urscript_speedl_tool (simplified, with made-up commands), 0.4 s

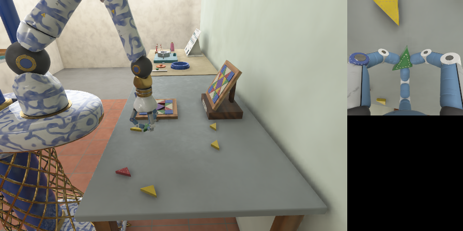R -112 422 656, 0 100 0, 100 0 -2, 21, tips 0 -19 132, 16 9 132, -15 9 132. Base. Camera 470, -1 49 87, 100 1 0

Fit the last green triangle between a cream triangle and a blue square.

speedl(in_tool([0.221, -0.045, 0.001, 0.00, 0.00, 0.66]), a=5)
rq_move(245)
set_thumb([0.000, 0.000, 0.000])
set_index([0.000, 0.000, 0.000])
set_middle([0.000, 0.000, 0.000])
set_base([0.000, 0.000, 0.000])
